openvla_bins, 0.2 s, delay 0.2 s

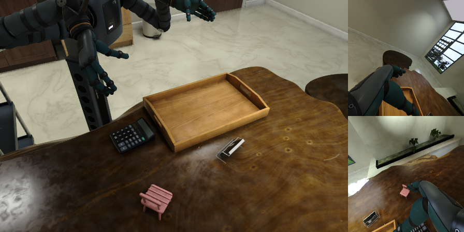R -150 -119 669, 73 51 45, -17 78 -60, 96, tips 15 -21 118, 21 109 123, 4 109 124, -13 110 120, -28 105 102. L 112 -411 1010, 40 83 -38, -90 28 -32, 96, tips 15 12 123, 21 -106 124, 4 -106 125, -13 -107 122, -28 -104 102. Camera 736, 1 -72 -69

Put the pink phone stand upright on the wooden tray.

137 163 118 131 121 140 234 128 133 130 128 123 128 128 122 128 128 121 128 128 129 128 128 128 128 128 129 128 255 128 128 128 128 128 128 128 128 128 128 128 128 128 128 128
